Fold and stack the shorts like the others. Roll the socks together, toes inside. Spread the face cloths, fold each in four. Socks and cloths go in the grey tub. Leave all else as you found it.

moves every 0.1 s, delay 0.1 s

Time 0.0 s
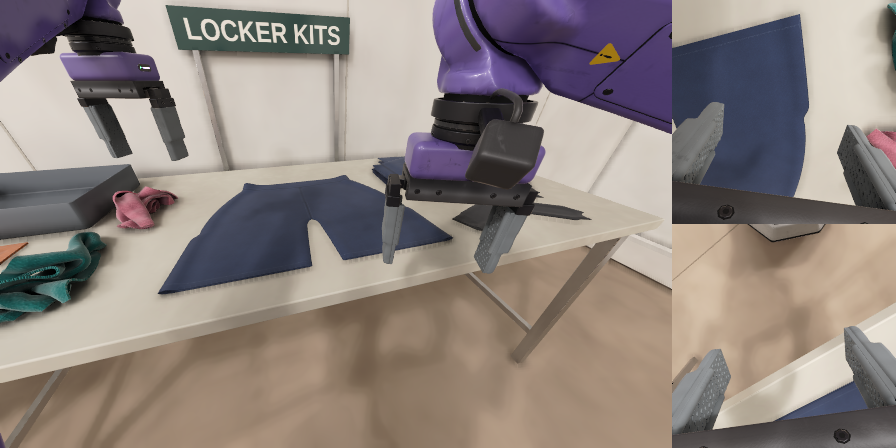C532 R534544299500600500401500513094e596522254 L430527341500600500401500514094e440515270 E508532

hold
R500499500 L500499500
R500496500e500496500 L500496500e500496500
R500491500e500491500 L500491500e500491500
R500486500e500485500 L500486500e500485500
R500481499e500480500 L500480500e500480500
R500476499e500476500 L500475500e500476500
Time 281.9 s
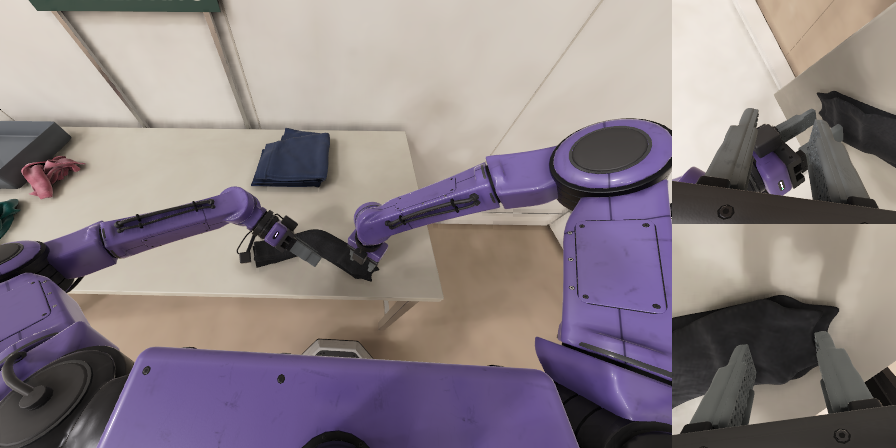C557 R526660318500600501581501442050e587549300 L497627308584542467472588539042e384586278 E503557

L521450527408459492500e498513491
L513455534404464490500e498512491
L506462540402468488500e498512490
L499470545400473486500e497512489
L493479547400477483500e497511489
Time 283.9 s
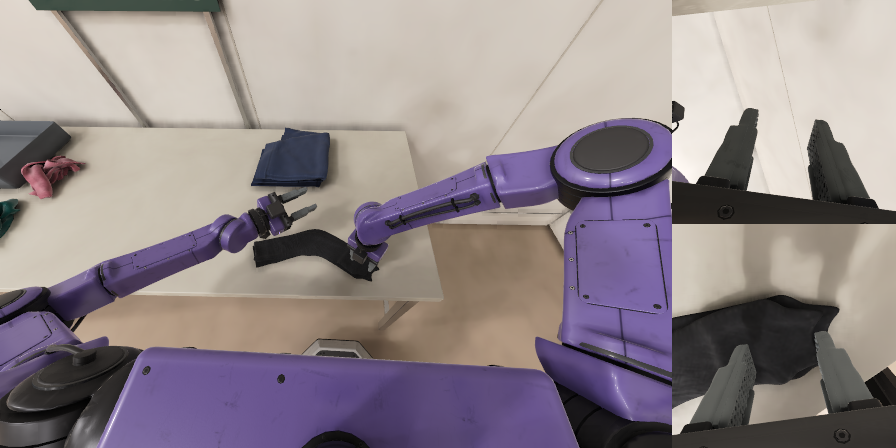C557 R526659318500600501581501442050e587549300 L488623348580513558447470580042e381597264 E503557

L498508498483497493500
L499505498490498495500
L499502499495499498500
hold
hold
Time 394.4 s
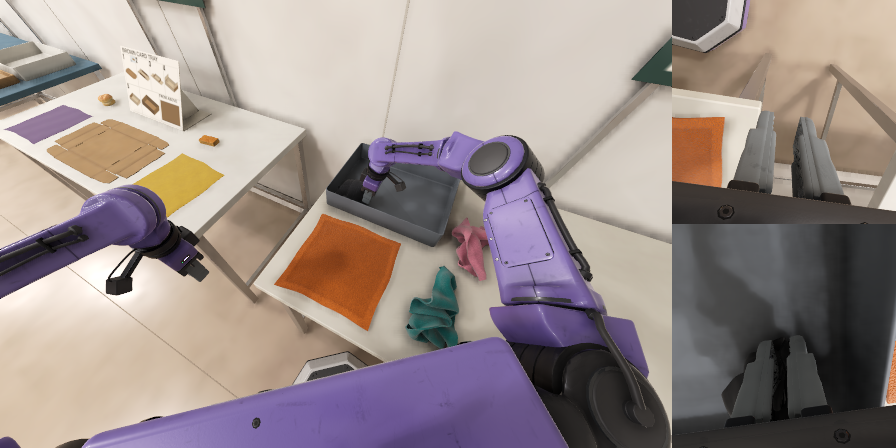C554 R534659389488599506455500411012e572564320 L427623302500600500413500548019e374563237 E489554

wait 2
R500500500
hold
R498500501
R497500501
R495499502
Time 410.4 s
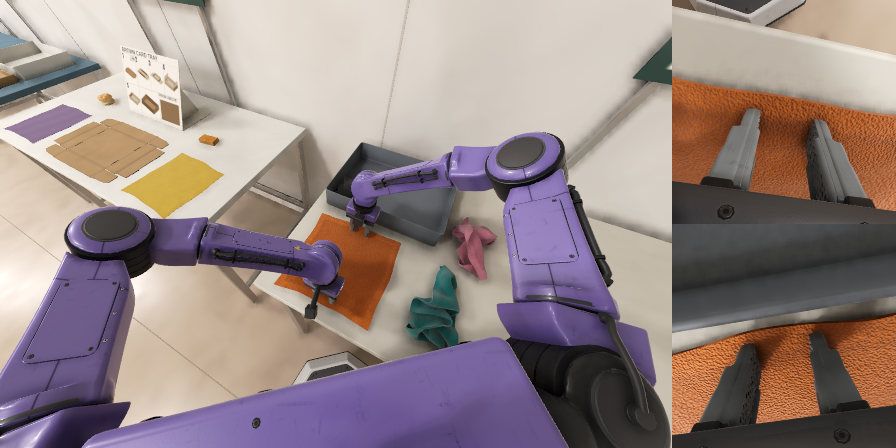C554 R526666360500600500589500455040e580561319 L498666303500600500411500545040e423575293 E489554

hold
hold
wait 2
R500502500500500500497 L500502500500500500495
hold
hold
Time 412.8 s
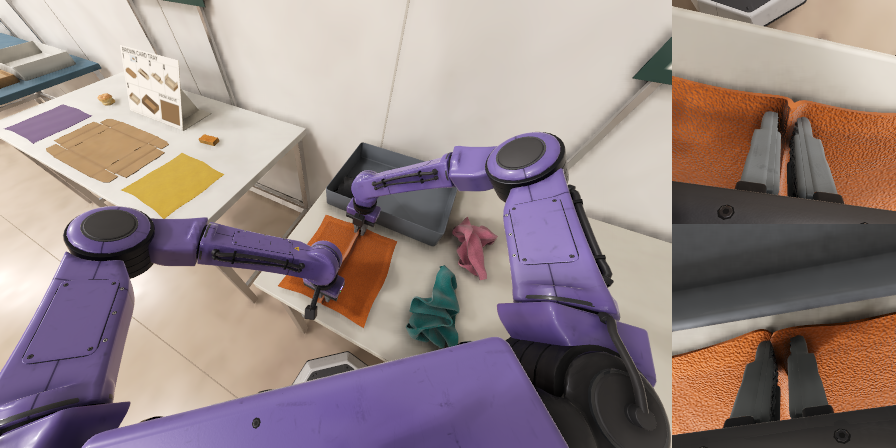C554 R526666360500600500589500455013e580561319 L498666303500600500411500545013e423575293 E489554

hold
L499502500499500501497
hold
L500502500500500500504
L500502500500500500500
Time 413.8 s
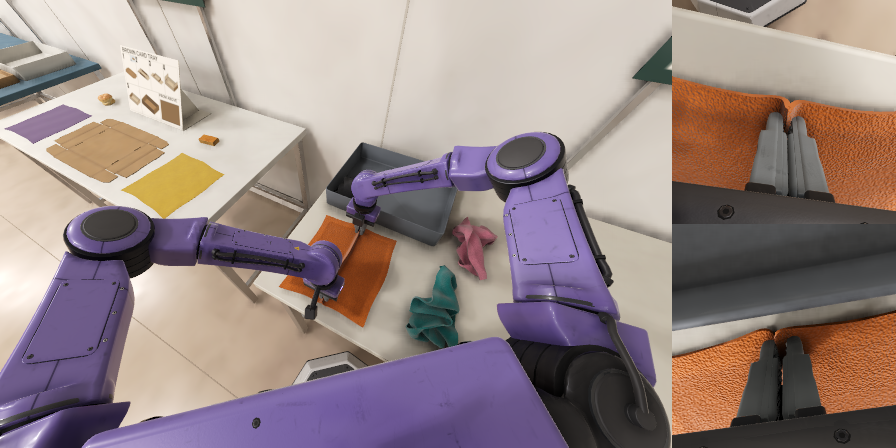C554 R526666360500600500589500455007e580561319 L498666303500600500411500545005e423574293 E489554

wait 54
R500496500 L499495500
R500488500 L499487501e497495499
R499478501 L498477501
R498470501 L498470501
R497465501e506483495 L497466500
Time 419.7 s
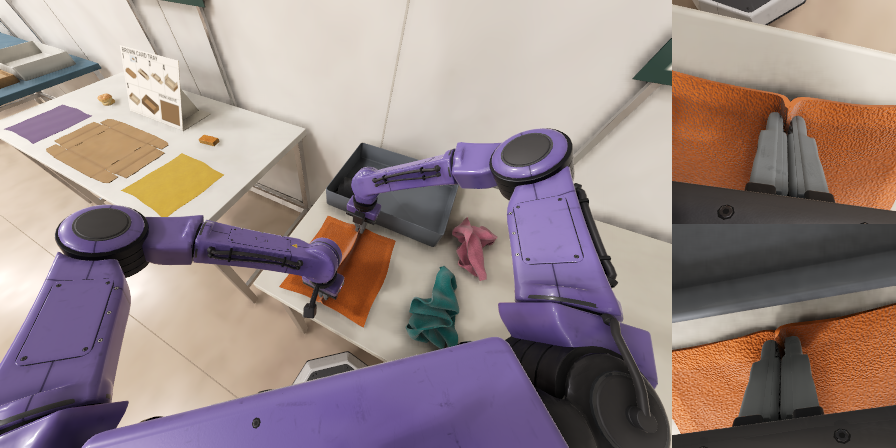C554 R526661360500600499589500455006e581558318 L498661303500600500411500545005e421572292 E489554

R496463502e506483494 L496463501
R496463502e506484494 L496463501
R495465503 L494464502
R493464504 L493464503e489481493
R490464505 L490464505e489482492
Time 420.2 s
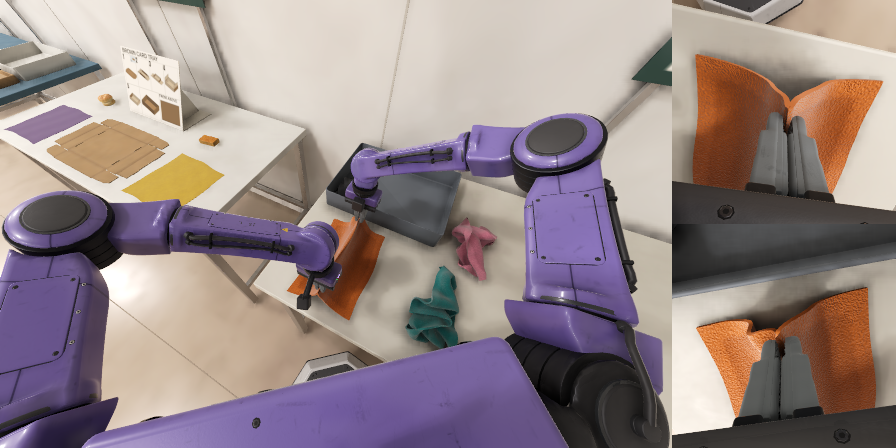C554 R524646361499600500589500455006e583551315 L496646304500600501411500545005e417562290 E489554

R487463507 L487463507e486482490
R484463508 L484464507e486481489
R482467509 L483468508e484483488
R482472509 L482473509e483487488
R480480510 L481480510e484492489
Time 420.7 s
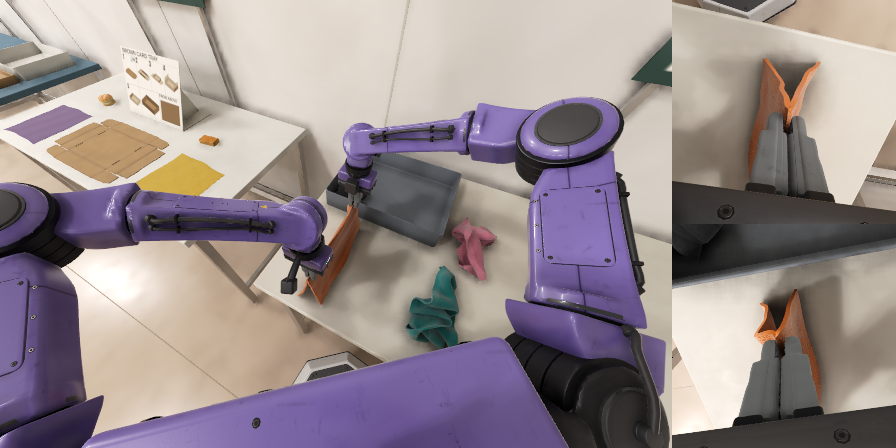C554 R517631364500600499589500455006e579546315 L489631308501600501411500545005e411555285 E489554

R480486511 L479486511e485496490
R477492512 L476491512e485499490
R475494513 L474494513e483501489
R473496514 L473496514e483502489
R474496513 L473496513e484503489
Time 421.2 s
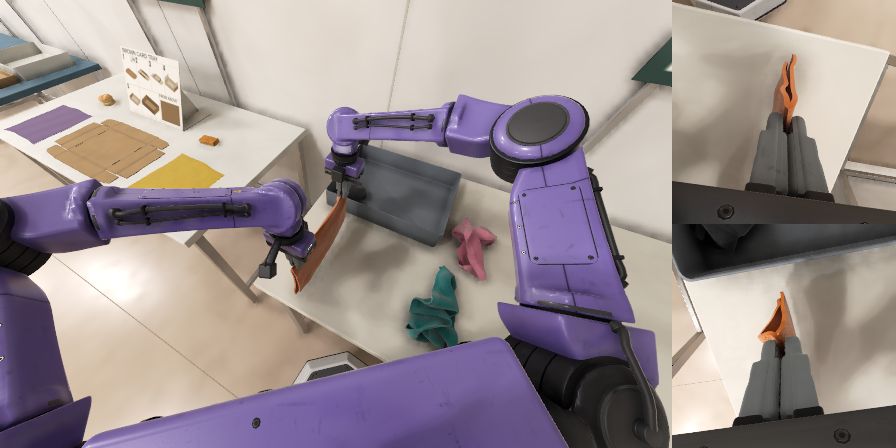C554 R509627369500600499589500455006e569547316 L480627312500600500411500545005e404555281 E489554

R478497511501500500500 L477497511
R483498509 L482498509
R490499506 L489499505
L495500503500500501500
R499499501
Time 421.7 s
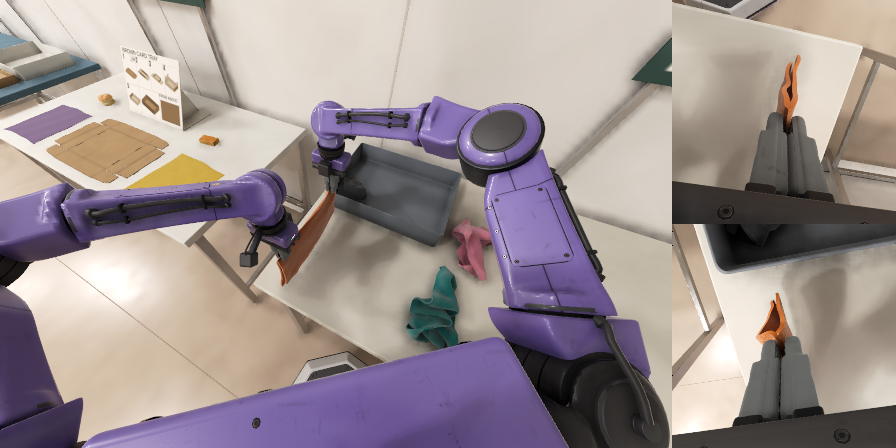C554 R502626372500600500589500455006e562550317 L473627316500600500411500545005e400555278 E489554

hold
hold
R500500500
hold
hold
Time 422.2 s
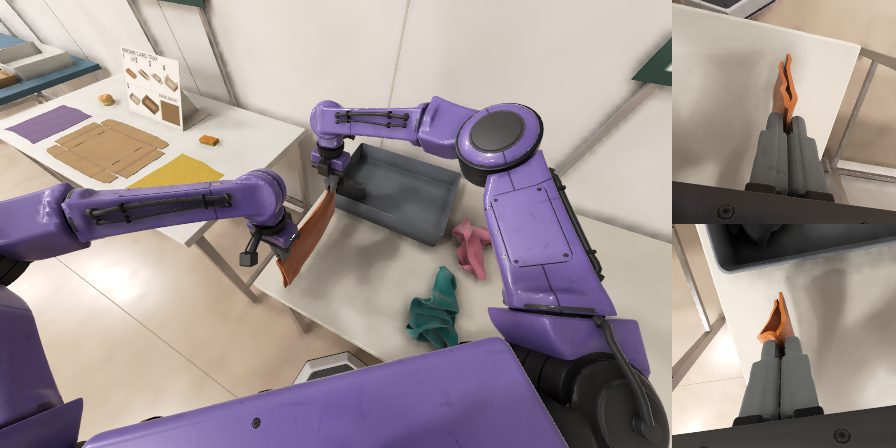C554 R502626372500600500589500455006e561550317 L473627316500600500411500545005e400555278 E489554

hold
hold
hold
hold
hold
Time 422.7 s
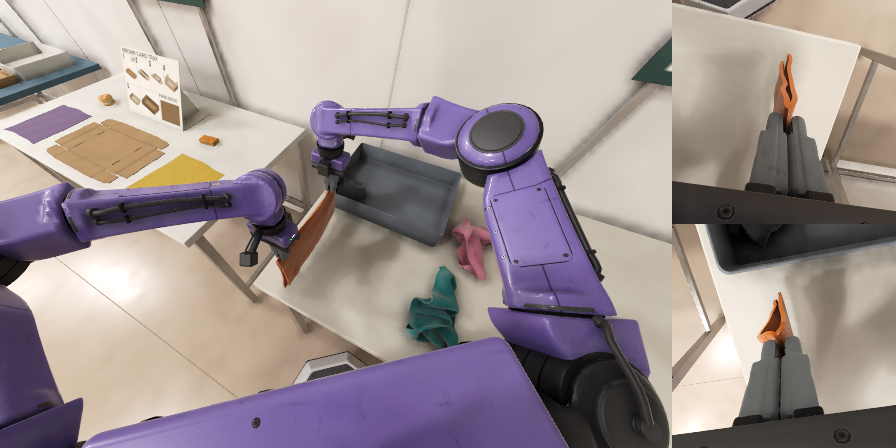C554 R502626372500600500589500455006e561550317 L473627316500600500411500545005e400555278 E489554

hold
hold
hold
hold
R502503499502500504500 L501503499502500504500
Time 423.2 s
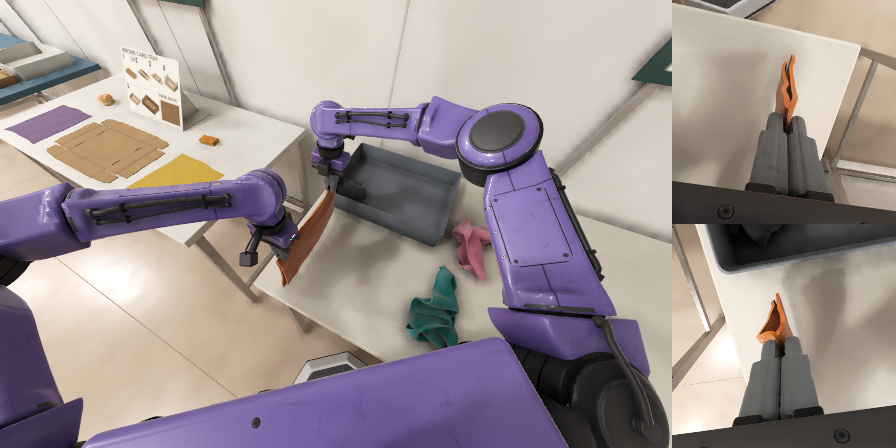C554 R502626372500600500589500455006e561550317 L473627316500600500411500545005e400555278 E489554

R504507499504500508500 L503507498504500508500
R507512497506500512500 L507512496506500512500
R510515496507500513500 L511515495506500513500
R513518494507500513500 L513517493507500513500e532494518
R514519493507500513500 L514519492507500513500
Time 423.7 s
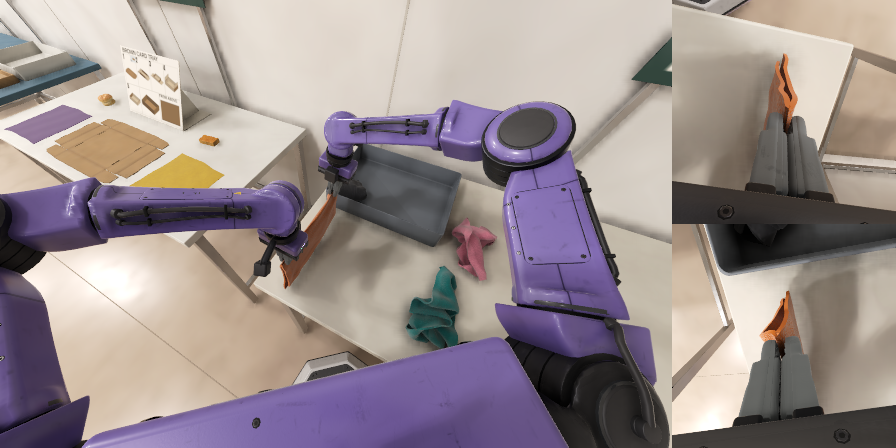C554 R504631371486599507588516455006e573549317 L476631314485599507412484544005e408552283 E489554

R517521490506500513500 L517521490507500513500
R520522488507500513500 L520523489507500513500
R524524487507500513500e548514489 L524524487506500513500
R526525486507500513500e547516487 L526525486506500513500
R526526486505500512500 L527526486506500511500
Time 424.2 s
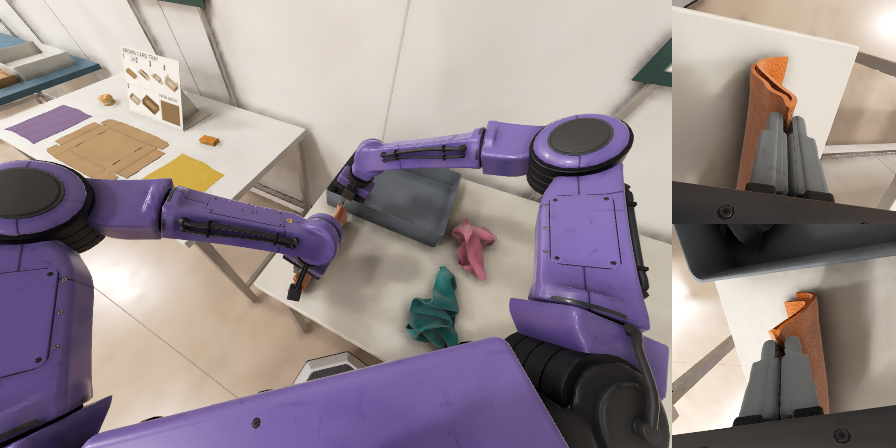C554 R514642366466593517583538458006e591553313 L485642309466592517417462541005e428551291 E489554

R526527486504500510500 L526527486505500509500e552512511
R525528486504500508500 L525528486504500507500e548516508
R524528486503500506500 L524528486503500506500e546517505
R523527487503500505500 L524526487503501505500e541518503
R523525488502500504500 L523524488502501504500e537518501
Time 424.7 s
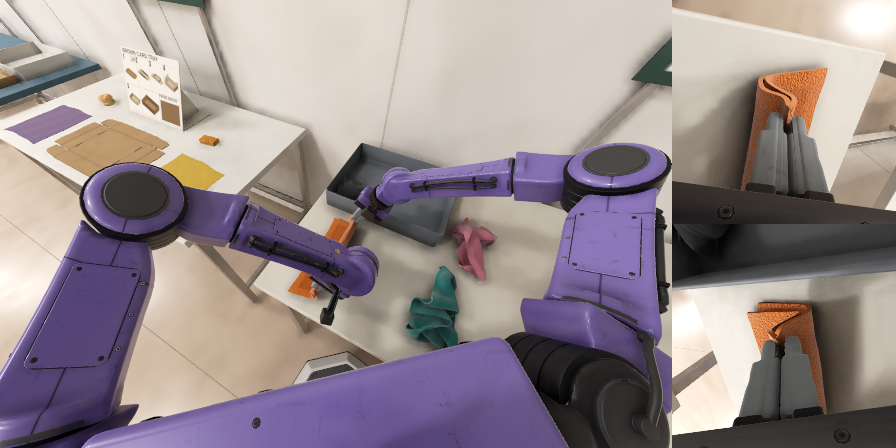C554 R523652361458588521578547460006e605560308 L495652305457588521422452539005e449556294 E489554

R522523489 L523523488e529523501
R522523489 L521522489e519530502
R520521489 L520521489e513534502
R519519490 L518518490e510533501
R515515492 L515515492e507530501
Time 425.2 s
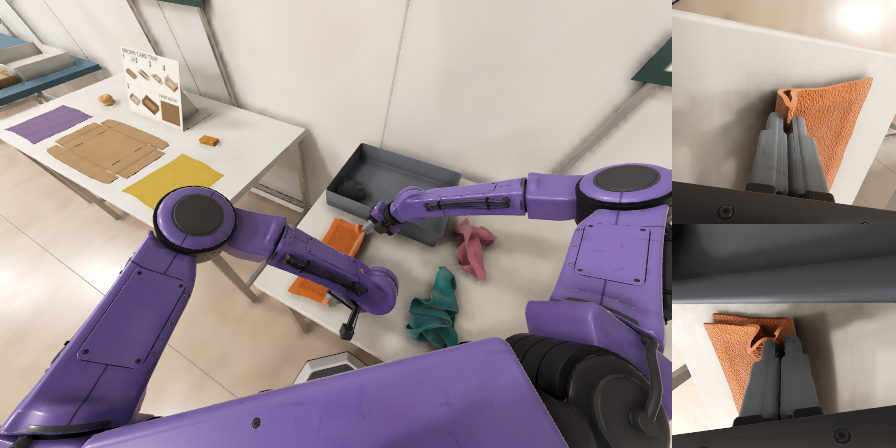C554 R533661356456587522577550461006e611564304 L504662300455587522423450539005e458568295 E489554

R512511494 L512511494e505522500
R507506496 L507506496e504513500
L503504497e503507499
Le500503500
hold
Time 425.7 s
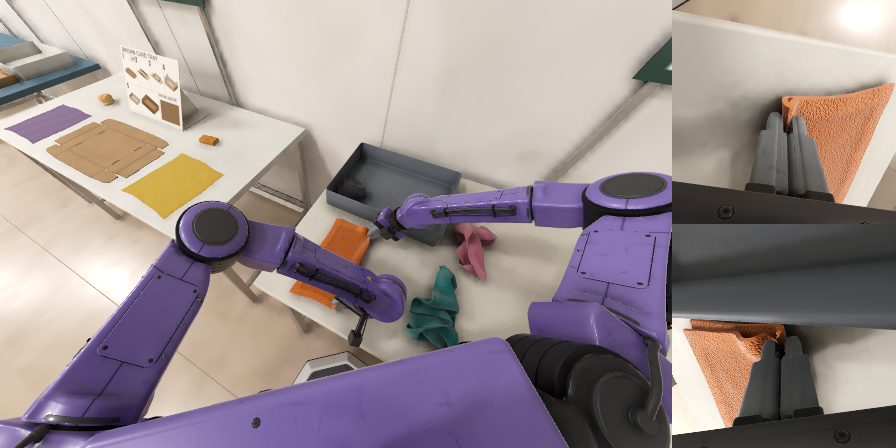C554 R535664355456587522577550461006e613565303 L507664298455587522423450539005e459574295 E489554

hold
hold
R500500500500500500503 L501500500500500500503e500503500
R501499499500500500507 L501499499500500500507e499507500
R502499499 L502499499e498510500
R504498498500500500505 L503498498500500500505e498509500
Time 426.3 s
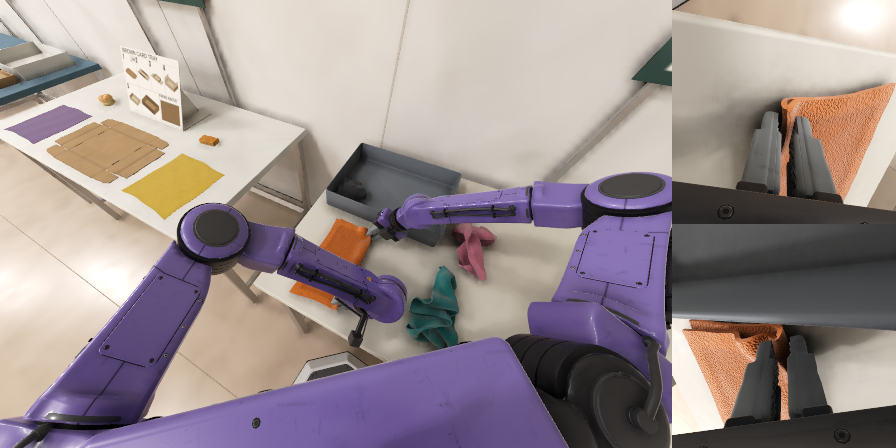C554 R535664355456587522577550461013e613565302 L507664298455587522423450539012e459576295 E489554

R505499497 L504499497e499506500
R506498496 L506498496500500499500e501504500
R508497495500500499500e507500493 L510498495e504505499
R511497494499500498504 L513497494499500498505e506507498
R512496493 L513496493e506506498
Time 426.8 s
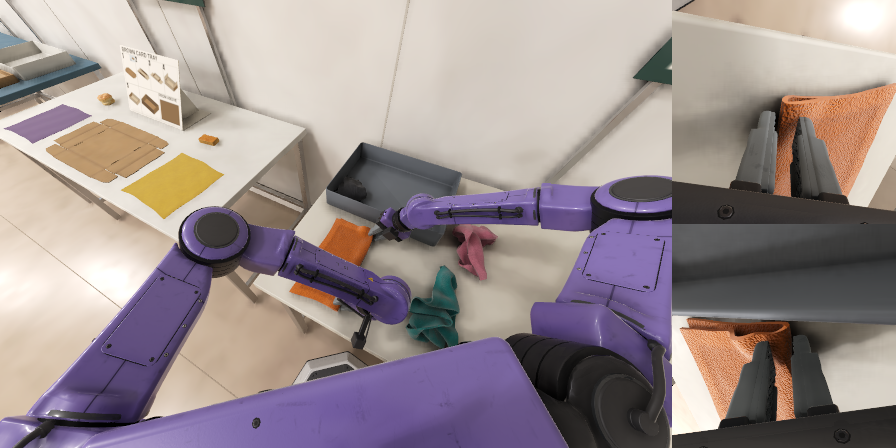C554 R538663353456587522578549461022e616565300 L510663297456587522422451539022e459578294 E489554

R512497493498500498503 L511496494499500498500
R510496495497504497500 L507495497498504496500
R507493496496508495503 L503493500496508495505
R503490496495512494500 L497491503495512494500
R500488495494514493503 L493489505494514494504
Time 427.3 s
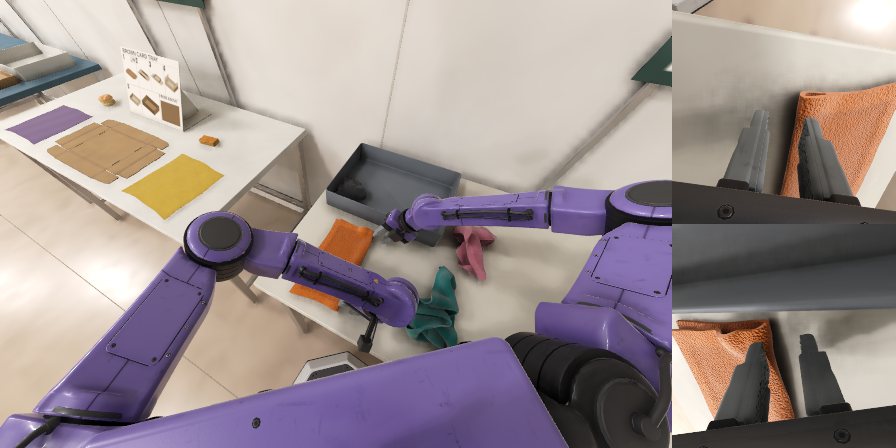C554 R542661351462590521577543453028e617563298 L513661296462590521423457547027e456579295 E488554

R500486494494515493500 L489486509494515493500e463501504
R499485493494515493503 L488485512494515493500e461504502
R499484492494515493500e491483504 L487484513494515493500e458504501
R498483492494515493503 L486484514494515494505e459503499
R498484491494515493500 L485484515494515494500e460504497
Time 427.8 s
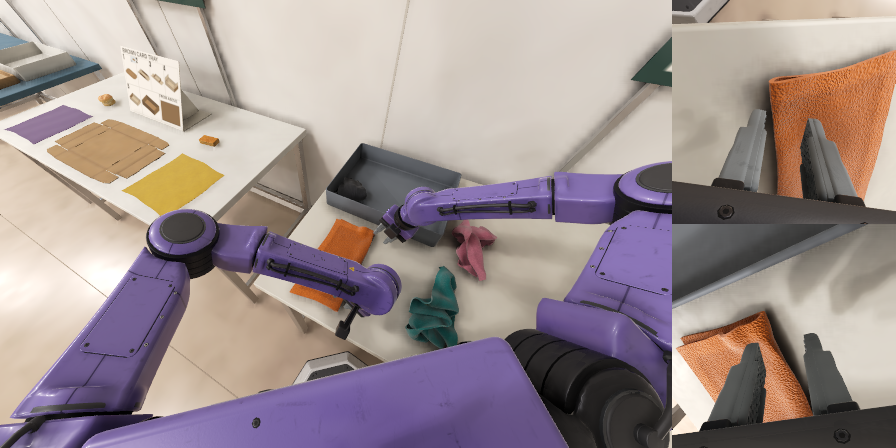C554 R542656349474594520570533436037e614556299 L509656299475595520430468564036e441580296 E489554

R497484491494515493503 L485484516494515494503
R497486491493515493500 L486486516494515493500
R496488491493515493500 L487488515494515493500
R496490492494515495500 L488490514495515494500
R496492492495514497500 L489492514496514495500e476508492
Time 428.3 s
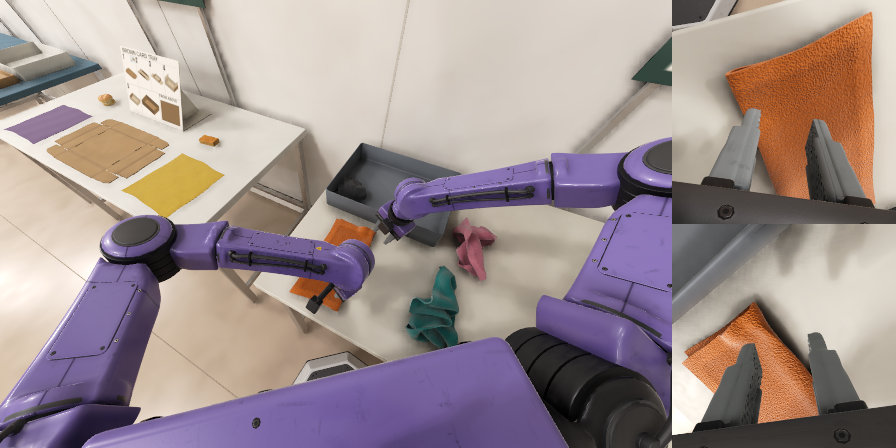C554 R541649345487598516556520420040e608548302 L503650306488598516443480580039e426582293 E489554

R496493492496514500500 L489493515497514497500e478509492
R495494491497514502503 L490494515497514497503
R494494491497514502500 L490494516498514497500
R493494491497514502500 L490494517498514497500
R493494491497513502500 L490494518498514497500
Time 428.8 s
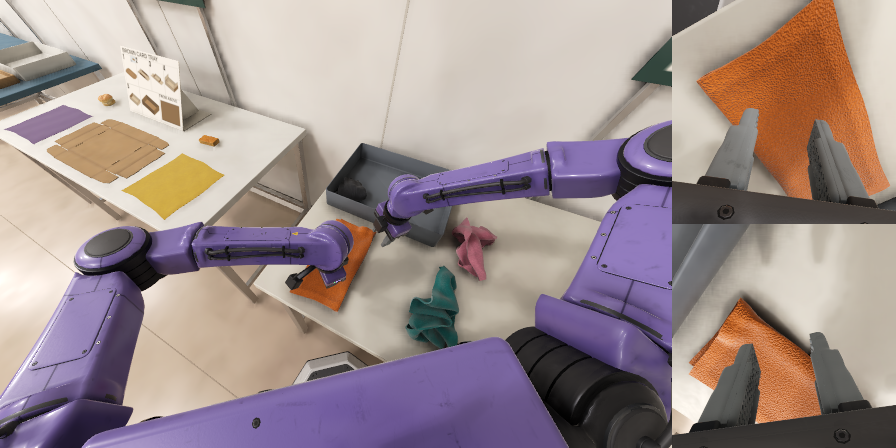C554 R539647342490599513539516409043e605544302 L499647312496599513460487591042e418585290 E489554

R493495491497513503500e498496499 L490495519498514497500
R493495491497514503500e499497499 L491495519498514497500e490508494
R493495491497514503500 L491495519498514497500e491508494
R492495490497514502500 L491495519498515497503e493508495
R492495490497513502503 L491495519498515497500e494505496
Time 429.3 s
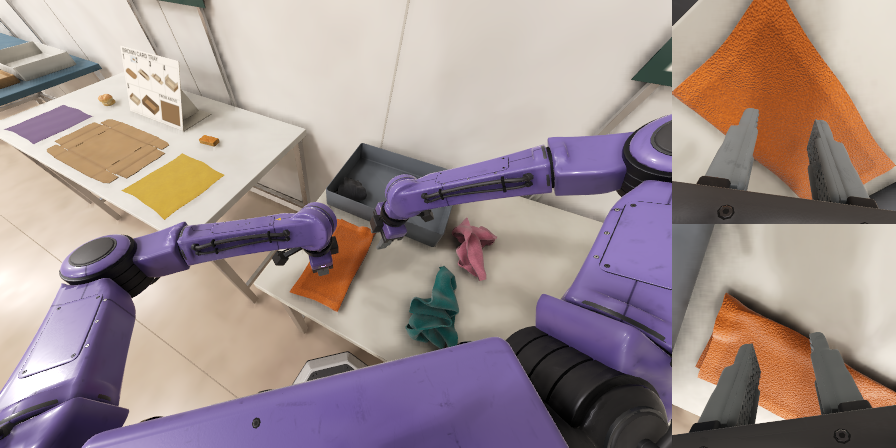C554 R536645338489599511519513403043e604542302 L495645320503599510479491597043e413588287 E489554

R492495490497514502500 L491496519497514497500e496505497
R492495491497514503500 L492496518498514497500e497505497
R493496491497514503500 L492496518498514497500e498504498
R493497491497514503500 L493496517498514497500e500504499
R493497491497514502500 L493497517498514497500e500504499
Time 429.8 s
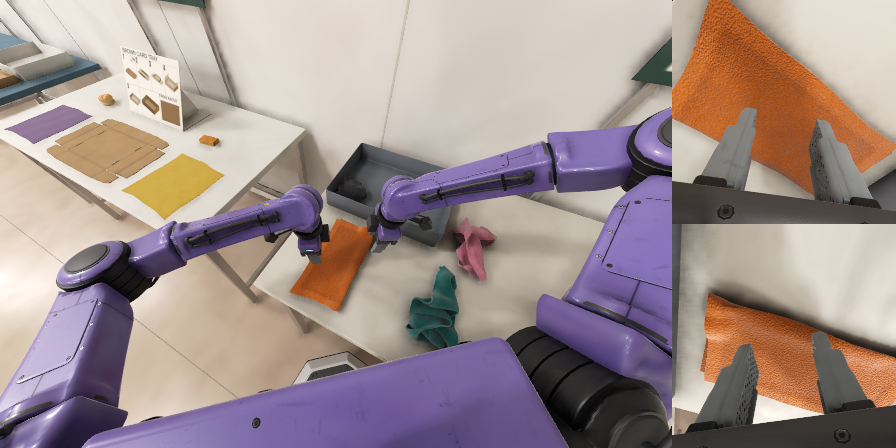C554 R533643334487599509499509400046e602540301 L491643327509600505500495600045e412590286 E489554

R493497492497514502500 L494497516498514497500e502504500
R493497493497513502500 L494498515498514497500e502504500
R494498494497513503500 L495497514498514497503e504504501
R494498494497513503500 L495498512498514497500e504504501
R495499495497514503503 L496498510498514497500e504504501
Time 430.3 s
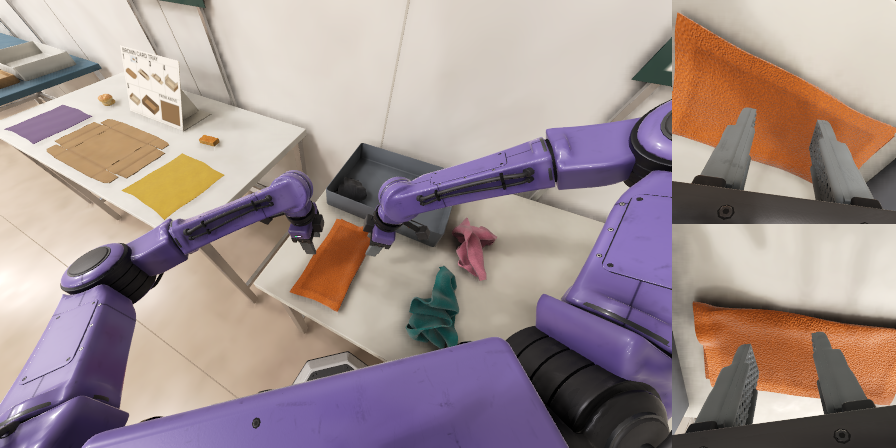C554 R530641331486599508480505402046e600537301 L489642334513599499520498598048e413591286 E489554

R496499496497514502500 L497499508498515497500e504503501
R497499497497513502500 L498499506498514498500e506503502
R498499498498509502500 L499499504498510498500
R499499499499505501500 L499500502499505499500
hold
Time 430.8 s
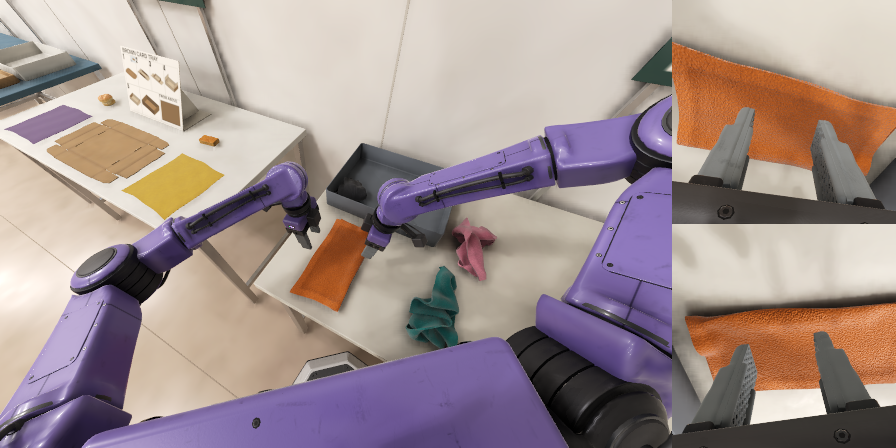C554 R529641330484598507463500407049e599536301 L488641337516598493537500593048e415592287 E489554

L500500500
hold
hold
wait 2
R495508498 L503507500500500501500
R489516497499501499500 L507516500500501501500
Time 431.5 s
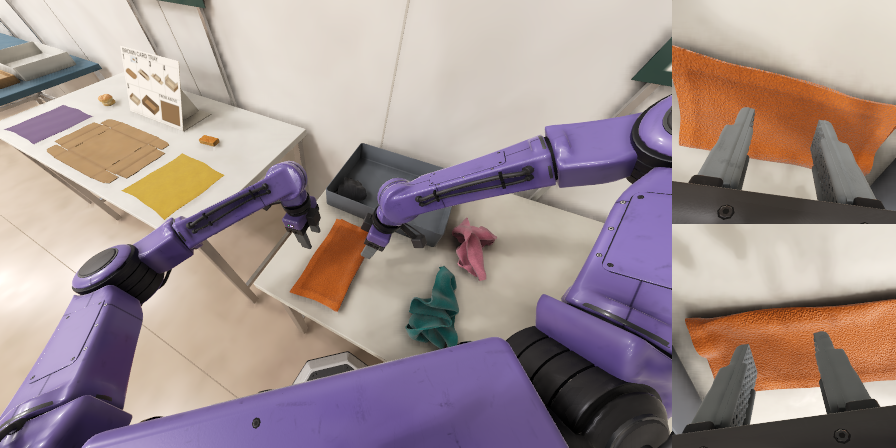C554 R528642329484599507462500407049e599536301 L488642337516599493538500593048e415593287 E489554

R483525496 L512525500
R480530496499502499497 L514530501501502501500e515516501
R479532495500502499497 L514533501e516517501
R480533495500502499500 L514532501501502502497e517517500
R483529495500501499500 L512530500501501502497
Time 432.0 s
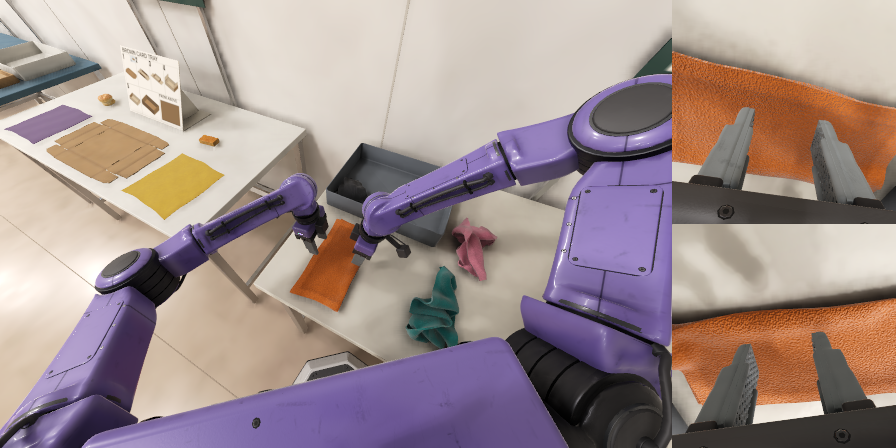C554 R521653328486599506460500408046e585538309 L493653337514599493540500592045e421598287 E489554

R487526497499501499500 L509525500
R493520498e484512510 L505521500501501501500
R497516499e491511507 L502516500
R499513500e495509505 L501514499
R500512500e495507504 L500511500
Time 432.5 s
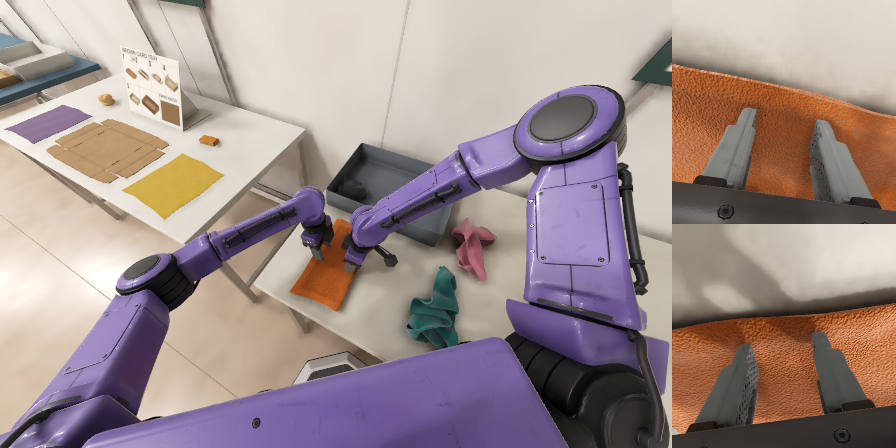C554 R518662327487599505459500409046e578543314 L495662337512599494541500591045e424602287 E489554

R500510500e495507504 L500510500
R500509500e496505503 L500509500
R500506500e497504502 L500507500
R500505500e498502501 L500505500
Re499502501
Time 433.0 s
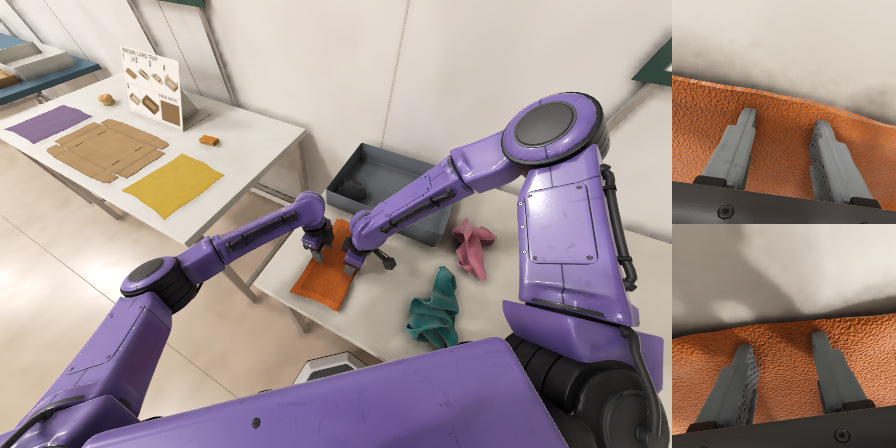C554 R518665327487599505459500409046e576545315 L495665337512599494541500591045e425603287 E489554

hold
hold
hold
R500501500500500500494 L500502500500500500495
hold
hold
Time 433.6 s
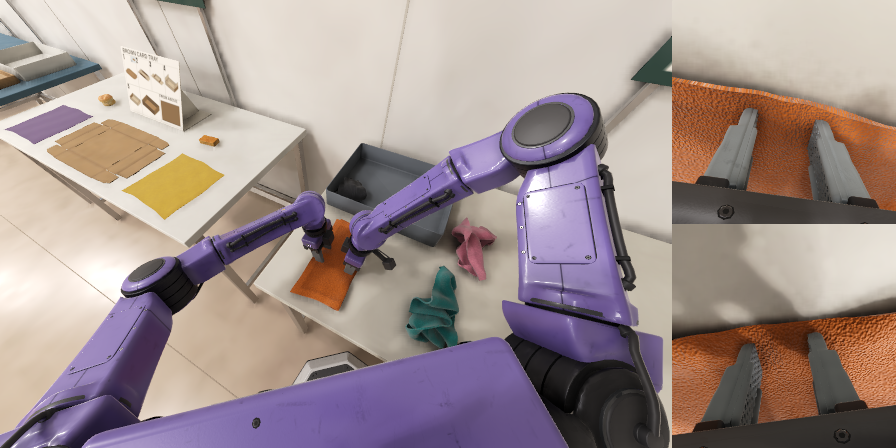C554 R518665327487599506459500409040e576545315 L495666338512599494541500591040e425603287 E489554

hold
R501501500500500500495 L500502500500500500495
hold
R500501500500500500495 L500502499500500500494
hold
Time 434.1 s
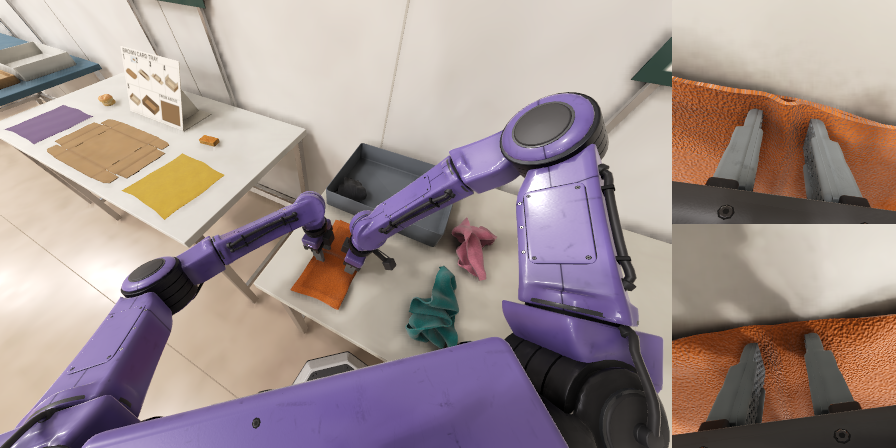C554 R518665327487599506459500409030e576545315 L496666337512599495541500591030e425603287 E489554

R500501500500500500494 L500502500500500500495
hold
R500501500500500500495 L500502500499500500494
hold
hold
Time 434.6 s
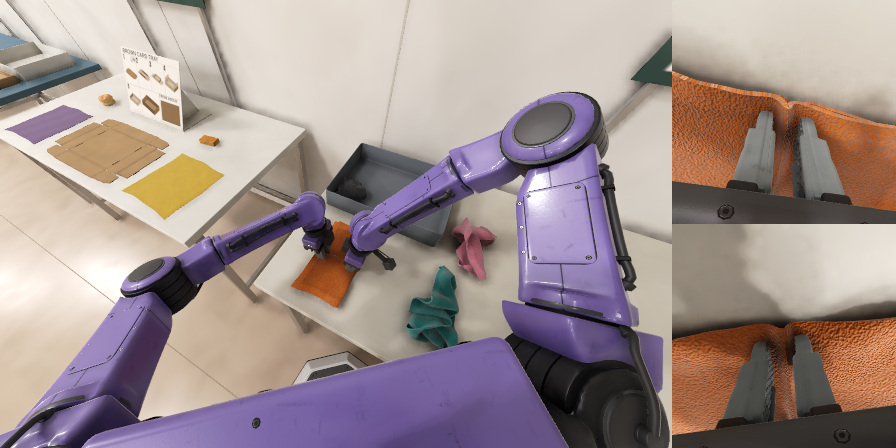C554 R518665327487599506459500409020e576545315 L496666337512599494541500591019e425603287 E489554

hold
R500502500500500500494 L500502500500500500495
hold
R500502500499500500495 L500502500500500500495
hold
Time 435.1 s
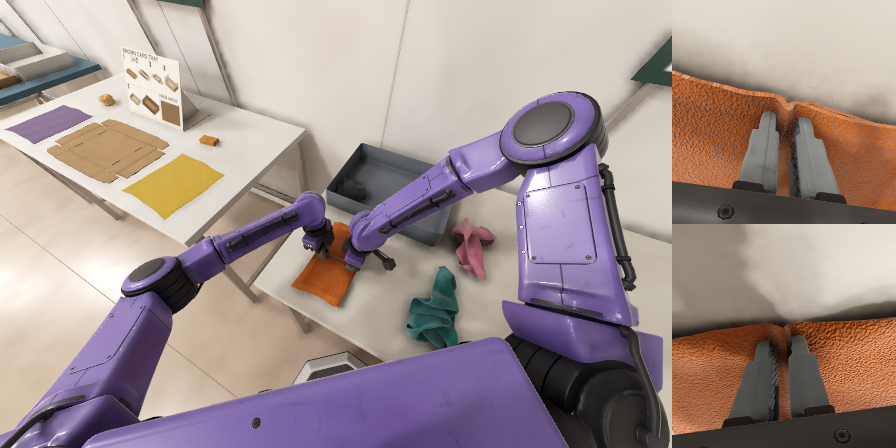C554 R518665327487599506459500409011e576545315 L496666338512599494541500591010e425603287 E489554

hold
hold
hold
R501502500500500500496 L500502500500500499497
L500502500500500499497
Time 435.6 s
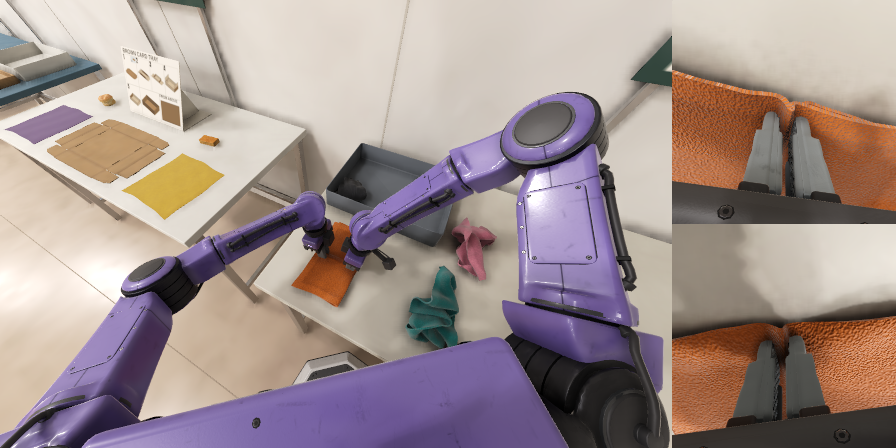C554 R518665327487599506459500409008e576545315 L496666338512599495541500591006e425603287 E489554

hold
hold
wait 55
R500495500 L500494500
R500487500 L500486500
R500477500 L500476500e497490504
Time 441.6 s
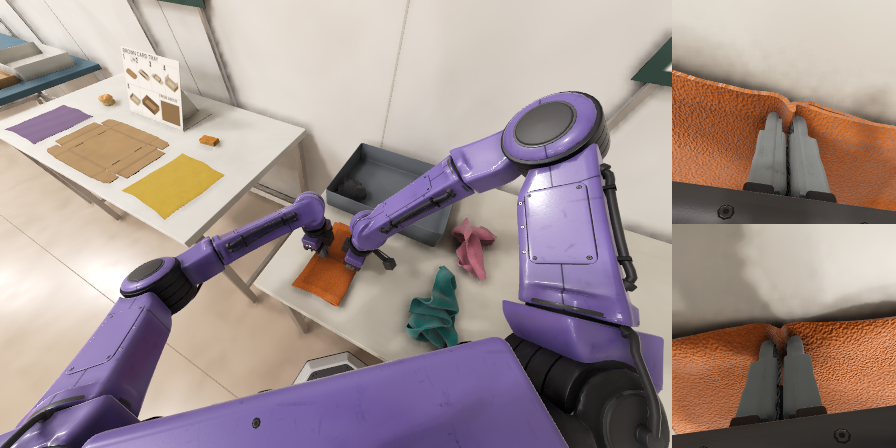C554 R518664327487599506459500409008e577544314 L496665337513599495541500591006e424602287 E489554

R500468500 L499468500e495487504
R500461499 L500461500e496484505
R500457500e521481484 L499457500e496480506
R500455500e521481483 L500455500e497477507
R500455500e521482482 L500454500e497476507
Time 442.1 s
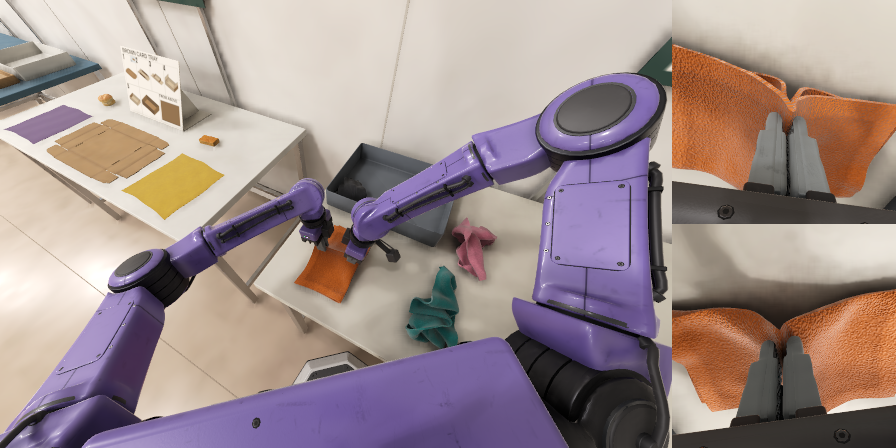C554 R518650327487599506459500409008e584536309 L496651337513599495541499591006e422596289 E489554

R500455499e519483481 L500454500e498475507
R500456499e517485482 L500455500e499476506
R500459500 L500459499e499478505
R500464500 L500464499
R500471500 L500471500
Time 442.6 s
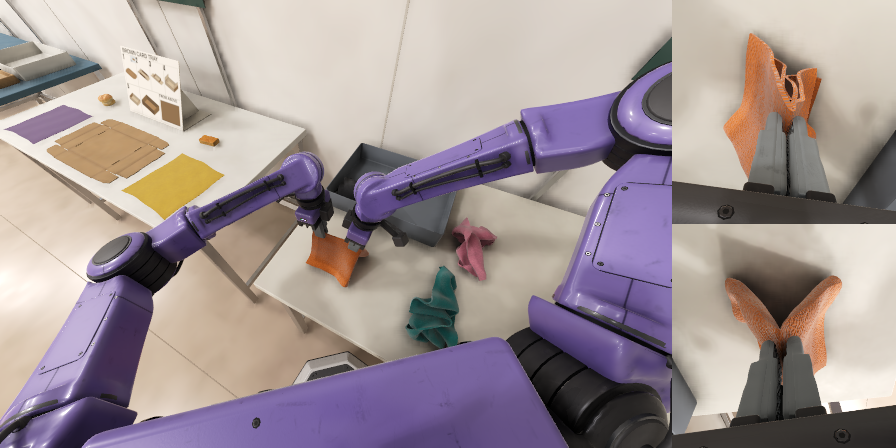C554 R518631327487599506459500409008e591530301 L496631337513599495541499591006e421586291 E489554

R500478500 L500478500
R500487500 L500487500
L500494500
hold
hold
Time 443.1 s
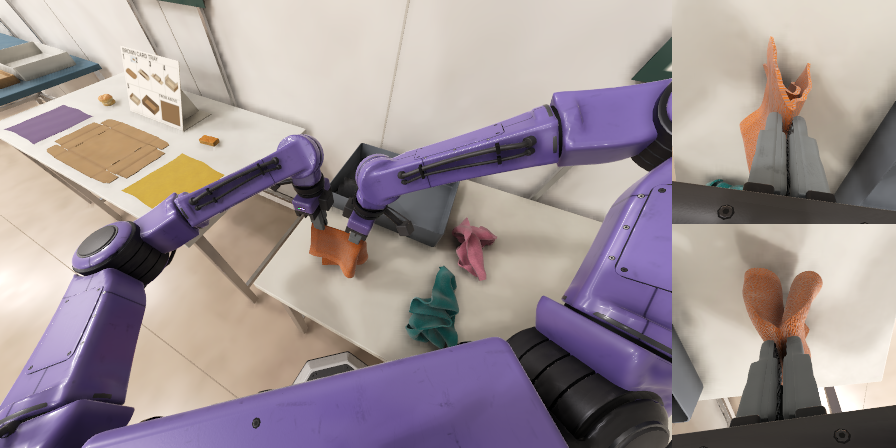C554 R518625327487599506459500409008e593528299 L496625337513599495541500591006e421582292 E489554

L500500500
hold
hold
hold
hold
